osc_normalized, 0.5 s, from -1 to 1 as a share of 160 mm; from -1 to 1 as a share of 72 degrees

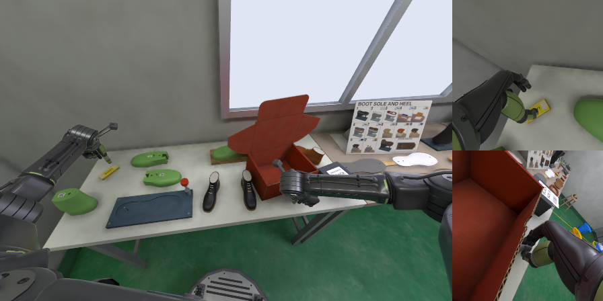R 436 -233 31, 0 0 -100, 44 -90 0, 4, tips 14 35 123, 23 54 125, 7 54 124, -10 42 56, -22 42 51. L 506 653 75, 0 -1 -100, -42 -91 0, 50, tips 15 -15 124, 23 -79 125, 6 -79 125, -10 -40 66, -22 -39 60. Base. Camera 104 13 609, 70 10 -70, 14 -99 0

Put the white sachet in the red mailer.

[-0.048, 0.044, 0.615, 0.000, -0.001, 0.165, 1.00, -0.005, -0.032, 0.015, 0.002, 0.017, 0.006, -0.003, 0.007, 0.005, 0.002, 0.003, 0.001, 0.000, 0.000, 0.000, 0.000, 0.000, 0.000, 0.000, 0.000, 0.000, -0.04, 0.000, 0.000, 0.000, 0.000, 0.000, 0.000, 0.000, 0.000, 0.000, 0.000, 0.000, 0.000, 0.000, 0.000, 0.000, 0.000, 0.000, 0.000]
